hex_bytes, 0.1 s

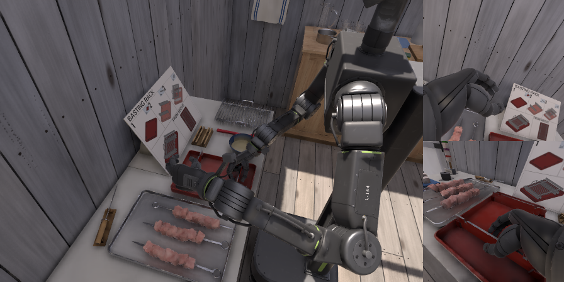R 114 819 671, -3 84 -55, -100 2 9, 23, tips 13 22 104, 20 57 105, 5 57 104, -8 34 55, -18 33 50. L -66 515 485, -14 37 92, 99 10 11, 25, tips 13 -20 104, 20 -57 105, 5 -58 105, -9 -33 56, -18 -32 50. Base. Camera 858, 1 68 74, 100 -1 0

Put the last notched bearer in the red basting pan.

80D8047DE800800800B5980080080080080080080080080080080080080080080080581382D7EC7E881ECDE7F388183180D7BD8168007C082480080080D80080D81A800800800
